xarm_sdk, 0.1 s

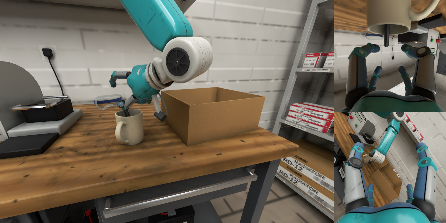R 322 -85 355, 24 97 -7, 97 -24 6, 126, tips 0 -73 123, 72 0 123, 0 72 123, -72 0 123. L 407 334 157, 14 91 -38, -74 -15 -65, 64, tips 0 40 123, 38 0 123, 0 -38 123, -38 0 123. Camera 156 48 227, 81 49 -33, 52 -86 0
right.set_servo_cartesian([322.5, -85.1, 355.1, 139.9, -84.7, 116.2])
right.set_gripper_position(850)
right.move_thumb(0.0, -72.5, 123.2)
right.move_index(72.4, 0.0, 123.3)
right.move_middle(0.0, 72.4, 123.3)
right.move_ring(-72.4, 0.0, 123.3)
left.set_servo_cartesian([407.5, 334.3, 157.1, -120.4, 41.1, -30.0])
left.set_gripper_position(435)
left.move_thumb(0.0, 39.7, 123.2)
left.move_index(38.2, 0.0, 123.3)
left.move_middle(0.0, -38.1, 123.4)
left.move_ring(-38.4, 0.0, 123.4)

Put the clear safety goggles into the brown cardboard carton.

right.set_servo_cartesian([322.1, -84.9, 355.2, 139.4, -84.7, 116.7])
left.set_servo_cartesian([415.0, 336.9, 196.4, -120.8, 35.6, -28.7])
left.set_gripper_position(772)
left.move_thumb(0.0, 68.7, 123.2)
left.move_index(67.2, 0.0, 123.3)
left.move_middle(0.0, -68.1, 123.4)
left.move_ring(-67.4, 0.0, 123.4)
